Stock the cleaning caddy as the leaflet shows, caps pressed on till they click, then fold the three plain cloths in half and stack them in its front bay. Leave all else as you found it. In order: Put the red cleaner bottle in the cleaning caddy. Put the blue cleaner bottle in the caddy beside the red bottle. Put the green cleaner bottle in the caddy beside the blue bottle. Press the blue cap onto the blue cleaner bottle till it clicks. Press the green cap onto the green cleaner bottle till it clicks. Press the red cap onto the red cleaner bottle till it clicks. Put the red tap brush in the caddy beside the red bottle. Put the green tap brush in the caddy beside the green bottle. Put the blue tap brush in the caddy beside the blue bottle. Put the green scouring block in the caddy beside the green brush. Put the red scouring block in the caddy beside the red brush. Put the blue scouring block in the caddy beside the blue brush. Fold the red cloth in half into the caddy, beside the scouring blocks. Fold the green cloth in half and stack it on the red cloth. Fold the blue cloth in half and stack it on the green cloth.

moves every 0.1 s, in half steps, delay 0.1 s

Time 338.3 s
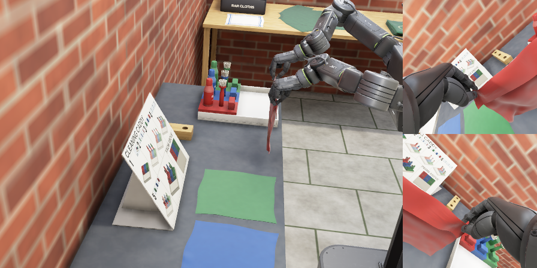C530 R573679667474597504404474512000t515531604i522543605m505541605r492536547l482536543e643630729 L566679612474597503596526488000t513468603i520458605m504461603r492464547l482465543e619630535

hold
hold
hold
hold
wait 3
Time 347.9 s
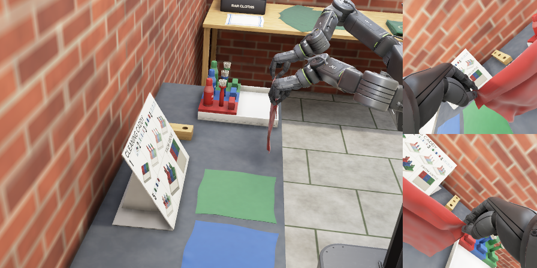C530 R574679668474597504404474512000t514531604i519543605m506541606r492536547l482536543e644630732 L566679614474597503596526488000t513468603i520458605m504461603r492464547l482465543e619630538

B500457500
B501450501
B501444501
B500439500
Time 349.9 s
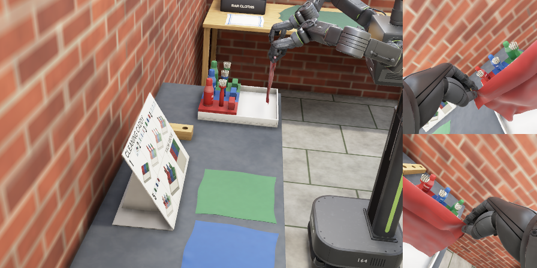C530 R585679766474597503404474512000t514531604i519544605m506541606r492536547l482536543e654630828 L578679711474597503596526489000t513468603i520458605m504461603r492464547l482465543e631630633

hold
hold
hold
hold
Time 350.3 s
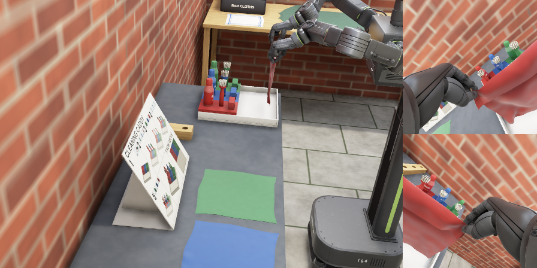C530 R585679766474597503404474512000t514531604i519543605m506541606r492536547l482536543e654630828 L578679711474597503596526489000t513468603i520458605m504461603r492464547l482465543e631630634

hold
hold
hold
hold
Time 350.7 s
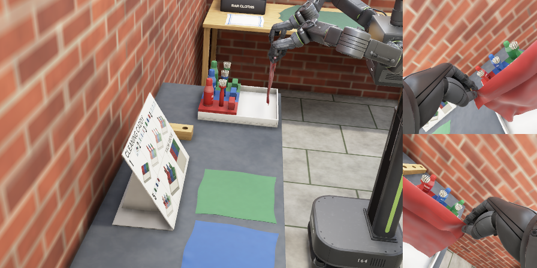C530 R585679765474597503404474512000t514531604i519543605m506541606r492536547l482536543e654630828 L578679711474597503596526489000t513468603i520458605m504461603r492464547l482465543e631630634

hold
hold
hold
hold
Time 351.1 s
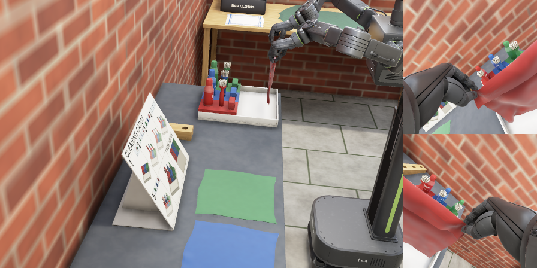C530 R585679766474597503404474512000t514531604i519543605m506541606r492536547l482536543e654630828 L578679711474597503596526489000t513468603i520458605m504461603r492464547l482465543e631630634

hold
hold
hold
hold
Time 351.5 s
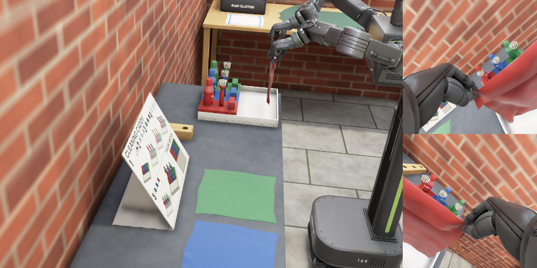C530 R585679766474597503404474512000t514531604i519543605m506541606r492536547l482536543e654630828 L578679711474597503596526489000t513468603i520458605m504461603r492464547l482465543e631630634

hold
hold
hold
hold
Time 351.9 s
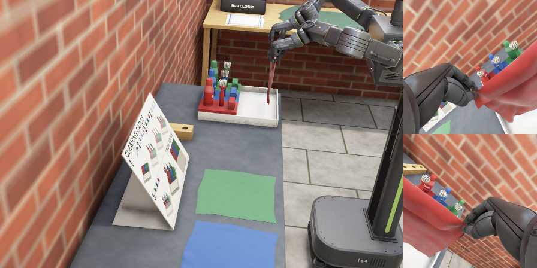C530 R585679766474597503404474512000t514531604i519543605m506541606r492536547l482536543e654630828 L578679711474597503596526489000t513468603i520458605m504461603r492464547l482465543e631630634

hold
hold
hold
hold
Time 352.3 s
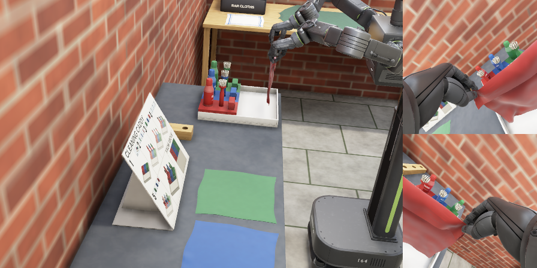C530 R585679766474597503404474512000t514531604i519544605m506541606r492536547l482536543e654630828 L578679711474597503596526489000t513468603i520458605m504461603r492464547l482465543e631630634

hold
hold
hold
hold
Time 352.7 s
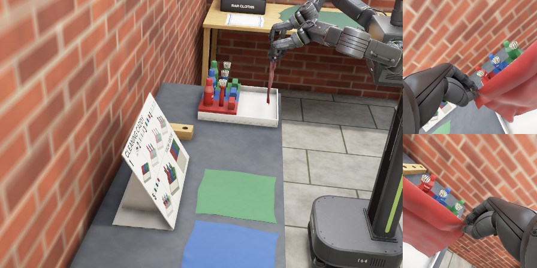C530 R585679766474597503404474512000t514531604i519544605m506541606r492536547l482536543e654630828 L578679711474597503596526489000t513468603i520458605m504461603r492464547l482465543e631630634

hold
hold
hold
hold
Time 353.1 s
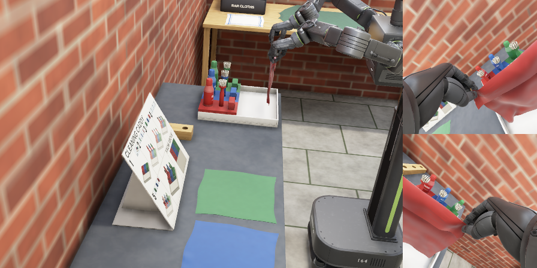C530 R585679766474597503404474512000t514531604i519544605m506541606r492536547l482536543e654630828 L578679711474597503596526489000t513468603i520458605m504461603r492464547l482465543e631630634

hold
hold
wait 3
R506508499 L506508499
R509518498 L509518498
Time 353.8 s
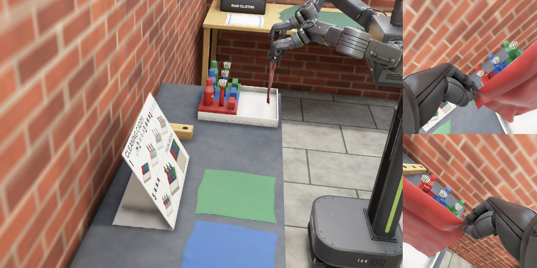C530 R585679766474597503404474512000t514531604i519544605m506541606r492536547l482536543e654630828 L578679711474597503596526489000t513468603i520458605m504461603r492464547l482465543e631630634

R515532497 L513532497
R517542495 L517542495
R520548494 L520548494
R520552494 L520552494
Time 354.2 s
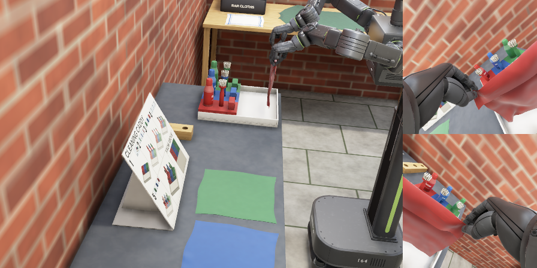C530 R586683765474597503404474512000t514531604i519544605m506541606r492536547l482536543e653632828 L579683710474597503596526489000t513468603i520458605m504461603r492464547l482465543e630632633

R515552495 L516552493
R509552496e485522495 L509554496500502498500e492524500
R494548499498500498500e483520492 L494550499e491520506
R481546502499500496500e482518488 L480546500499502496500
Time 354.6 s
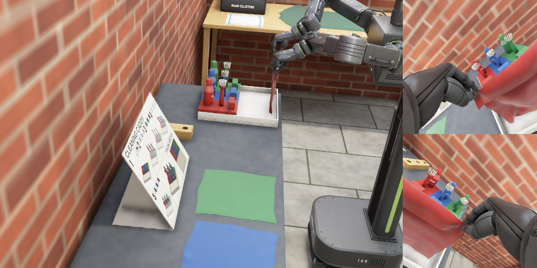C530 R588691764474597504404474512000t514531604i519544605m506541606r492536547l482536543e652636828 L581691710474597503596526489000t513468603i520458605m504461603r492464547l482465543e629637632

R469542504499500494500 L469540502499500494500
R462538506499500494500 L462538504499500494500
R460536506499500494500 L460536506499500494500
R460536506498500491500 L460536506499500494500
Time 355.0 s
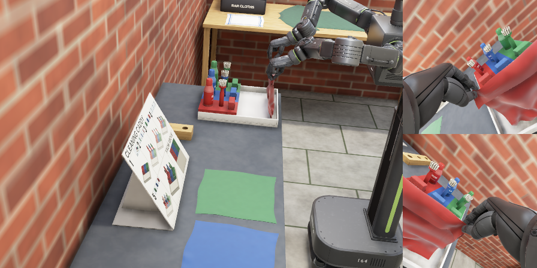C530 R584698765477597503403477512000t514531604i519544605m506541606r492536547l482536543e649639827 L577698710477597503597523488000t513468603i520458605m504461603r492464547l482465543e627639634

R462536506498500491500 L460536506500500492500
R462536506498500491500 L462538504500500492500
R462538506500500492500 L460538504500500492500
R462538506499500494500 L462538504500500492500
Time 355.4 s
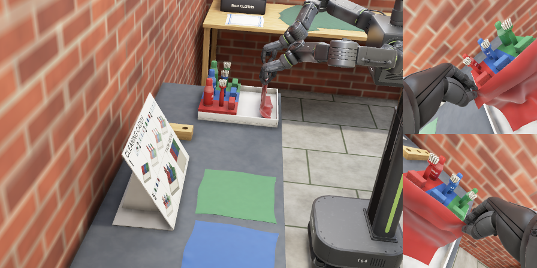C530 R578704766482598502402482512000t514531604i519544605m506541606r492536547l482536543e646642825 L570704711482598502598519488000t513468603i520458605m504461603r492464547l482465543e625642637

R460538504499500494500 L460538506499500494500
R460538504499500494500e477518475 L462538506499500494500e483516531
R462538506498500491500e477514473 L462538506499500494500
R462538506498500491500e477518473 L462538504500500492500
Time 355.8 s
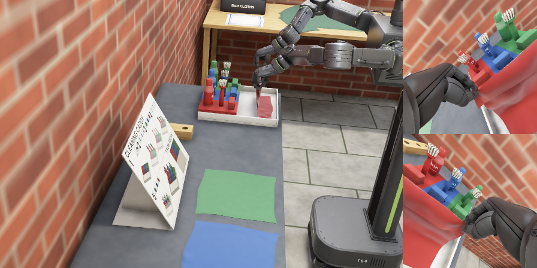C530 R571711766486599502402486512000t514531604i519544605m506541606r492536547l482536543e643645821 L564711711486599502598514488000t513468603i520458605m504461604r492464547l482465543e622646641

R462538506498500491500 L462538504500500492500
R462538504499500494500 L462536504500500492500
R464534505499500494500 L464536505497500493500
R469532504499500494500 L466532505499500494500
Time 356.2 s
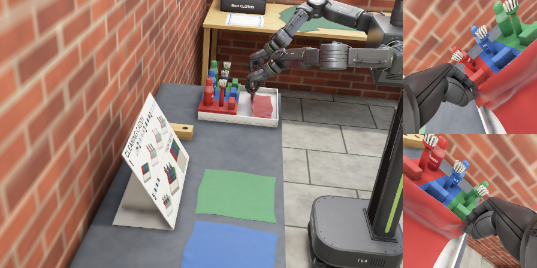C530 R565717767491600501401491512000t514531604i519544605m506541606r492536547l482536543e640648818 L558717712491600502599509488000t513468603i520458605m504461604r492464547l482465543e620648646

R474524505 L472526504499500496500
R481520504 L481518502
R489510502500500498500 L489510502
L498504500500500500500
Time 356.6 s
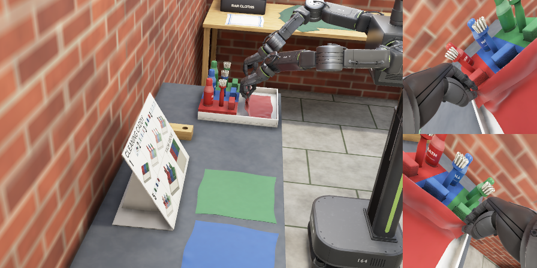C530 R560722768494600501401494512000t514531604i519544605m506541606r492536547l482536543e637651814 L553722713494600501599506488000t513468603i520458605m504461604r492464547l482465543e618652650

R500500500500500500500
hold
hold
hold
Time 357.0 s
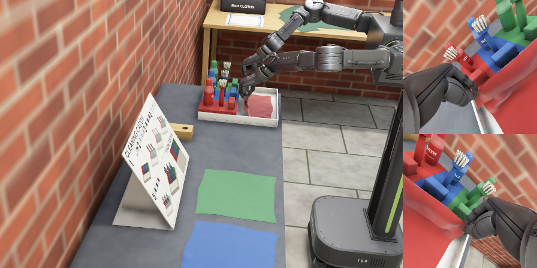C530 R559722768495600501401495512000t514531604i519543605m506541606r492536547l482536543e637652814 L552722713495600501599506488000t513468603i520458605m504461604r492464547l482465543e618652650

hold
hold
hold
hold
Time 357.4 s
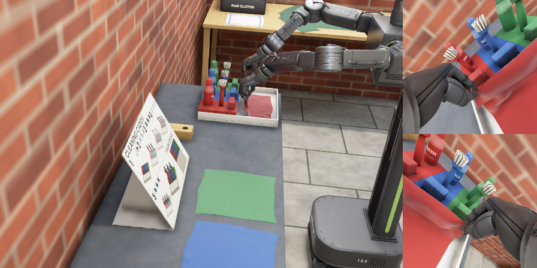C530 R559722768495600501401495512000t514531604i519543605m506541606r492536547l482536543e637652814 L552722713495600501599506488000t513468603i520458605m504461604r492464547l482465543e618652650

hold
hold
hold
hold
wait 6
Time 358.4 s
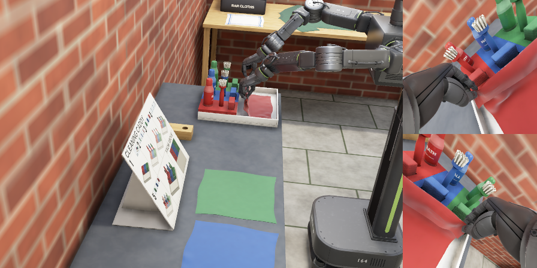C530 R559722768495600501401495512000t514531604i519544605m506541606r492536547l482536543e637652814 L552722713495600501599506488000t513468603i520458605m504461604r492464547l482465543e618652650

hold
hold
hold
hold
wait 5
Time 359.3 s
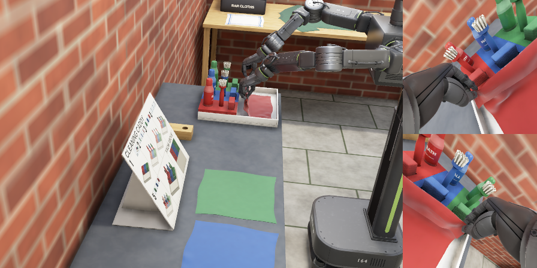C530 R559722768495600501401495512000t514531604i519544605m506541606r492536547l482536543e637652814 L552722713495600501599506488000t513468603i520458605m504461604r492464547l482465543e618652650

hold
hold
hold
hold
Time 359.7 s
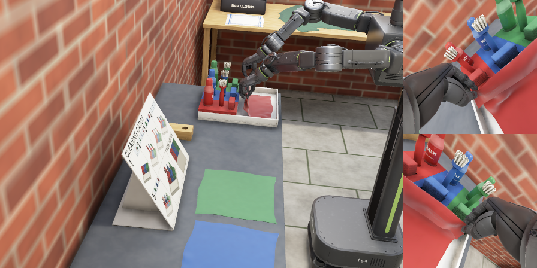C530 R559722768495600501401495512000t514531604i519543605m506541606r492536547l482536543e637652814 L552722713495600501599506488000t513468603i520458605m504461604r492464547l482465543e618652650

hold
hold
hold
hold
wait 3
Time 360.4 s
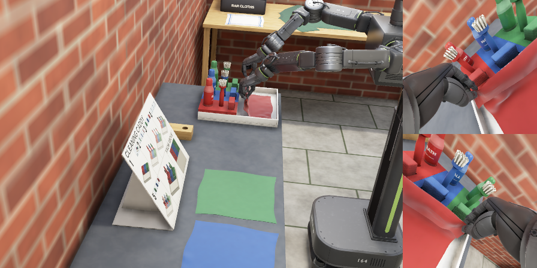C530 R559722768495600501401495512000t514531604i519544605m506541606r492536547l482536543e637652814 L552722713495600501599506488000t513468603i520458605m504461604r492464547l482465543e618652650

hold
hold
hold
hold
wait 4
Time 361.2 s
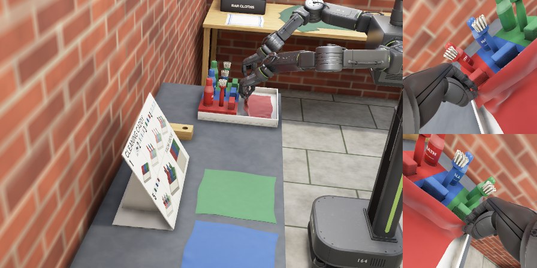C530 R559722768495600501401495512000t514531604i519544605m506541606r492536547l482536543e637652814 L552722713495600501599506488000t513468603i520458605m504461604r492464547l482465543e618652650

hold
hold
hold
hold
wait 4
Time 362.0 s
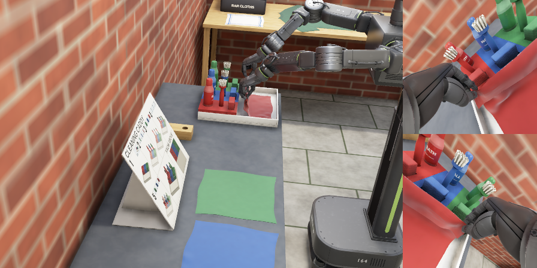C530 R559722768495600501401495512000t514531604i519544605m506541606r492536547l482536543e637652814 L552722713495600501599506488000t513468603i520458605m504461604r492464547l482465543e618652650

hold
hold
hold
hold
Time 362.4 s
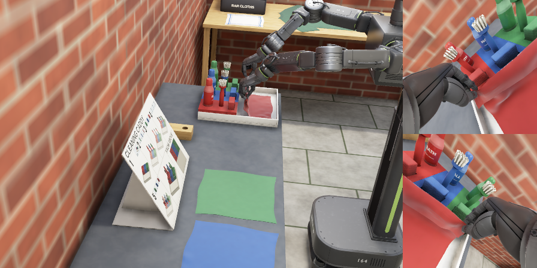C530 R559722768495600501401495512000t514531604i519544605m506541606r492536547l482536543e637652814 L552722713495600501599506488000t513468603i520458605m504461604r492464547l482465543e618652650

hold
hold
hold
hold
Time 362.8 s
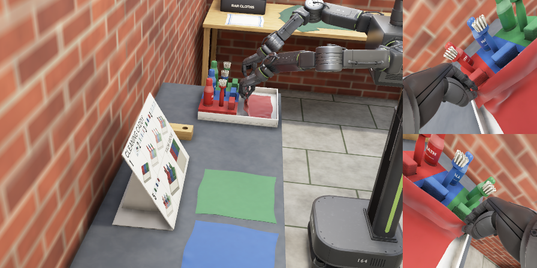C530 R559722768495600501401495512000t514531604i519544605m506541606r492536547l482536543e637652814 L552722713495600501599506488000t513468603i520458605m504461604r492464547l482465543e618652650

hold
hold
hold
hold
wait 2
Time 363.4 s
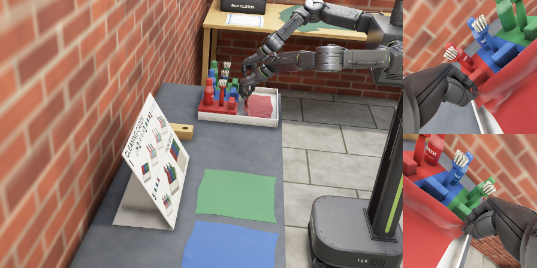C530 R559722768495600501401495512000t514531604i519544605m506541606r492536547l482536543e637652814 L552722713495600501599506488000t513468603i520458605m504461604r492464547l482465543e618652650

hold
hold
hold
hold
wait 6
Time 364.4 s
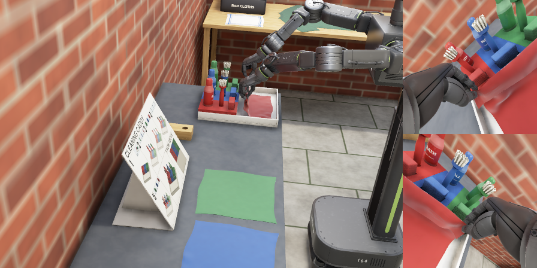C530 R559722768495600501401495512000t514531604i519544605m506541606r492536547l482536543e637652814 L552722713495600501599506488000t513468603i520458605m504461604r492464547l482465543e618652650

hold
hold
hold
hold
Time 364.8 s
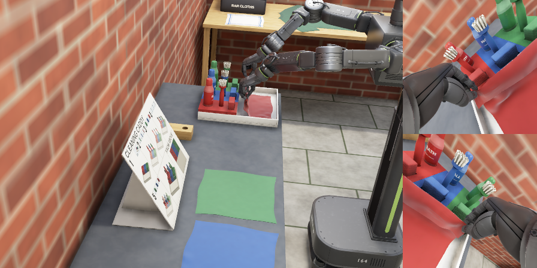C530 R559722768495600501401495512000t514531604i519544605m506541606r492536547l482536543e637652814 L552722713495600501599506488000t513468603i520458605m504461604r492464547l482465543e618652650

hold
hold
hold
hold
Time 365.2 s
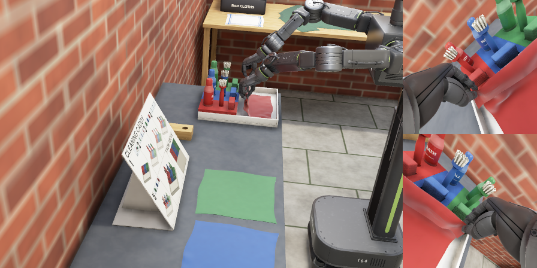C530 R559722768495600501401495512000t514531604i519544605m506541606r492536547l482536543e637652814 L552722713495600501599506488000t513468603i520458605m504461604r492464547l482465543e618652650

hold
hold
hold
hold
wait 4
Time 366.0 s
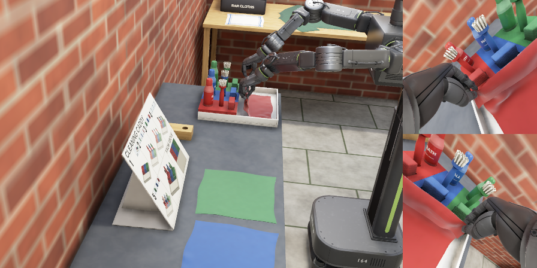C530 R559722768495600501401495512000t514531604i519544605m506541606r492536547l482536543e637652814 L552722713495600501599506488000t513468603i520458605m504461604r492464547l482465543e618652650

hold
hold
hold
hold
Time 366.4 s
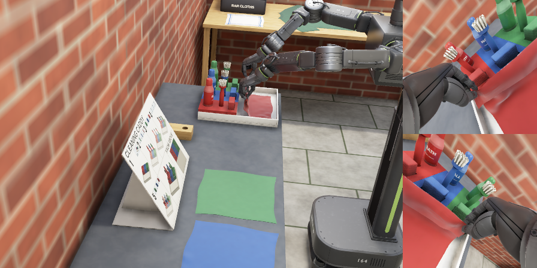C530 R559722768495600501401495512000t514531604i519544605m506541606r492536547l482536543e637652814 L552722713495600501599506488000t513468603i520458605m504461604r492464547l482465543e618652650

hold
hold
hold
hold
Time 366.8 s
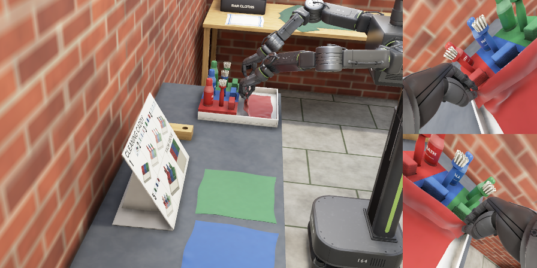C530 R559722768495600501401495512000t514531604i519544605m506541606r492536547l482536543e637652814 L552722713495600501599506488000t513468603i520458605m504461604r492464547l482465543e618652650

hold
hold
hold
hold
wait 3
